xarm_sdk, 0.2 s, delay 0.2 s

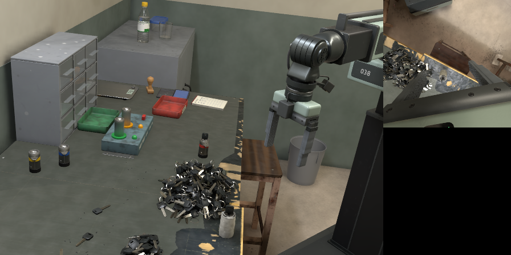R 682 71 1029, 2 -2 -100, 4 100 -2, 100. Camera 1513 680 1520, -59 -69 -41, -78 61 9
arm.set_servo_cartesian([681.8, 71.4, 1029.3, -179.1, 1.4, 177.6])
arm.set_gripper_position(773)

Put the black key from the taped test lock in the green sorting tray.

arm.set_servo_cartesian([706.2, 69.3, 1034.2, -174.8, 10.2, 165.9])
arm.set_gripper_position(672)
